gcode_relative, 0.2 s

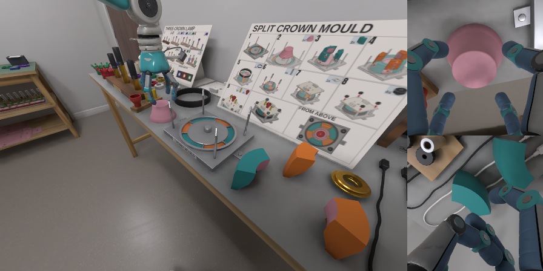R -9 -780 129, 0 1 -100, -48 -87 0, 0, tips 0 22 82, 28 0 123, 0 -4 106, -28 0 123. L 557 240 79, 0 0 -100, -8 -100 0, 75, tips 0 45 123, 44 0 124, 0 -44 124, -44 0 124. Base. Head 11 38. Camera 161 17 252, 77 16 -62, 20 -98 0

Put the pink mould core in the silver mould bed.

T1 G91 G1 X-17.8 Y-6.9 Z-26.8 A0.1 B0.0 C1.3 S0.0
T2 G91 G1 X0.0 Y0.0 Z0.0 A0.0 B0.0 C0.0 S75.6
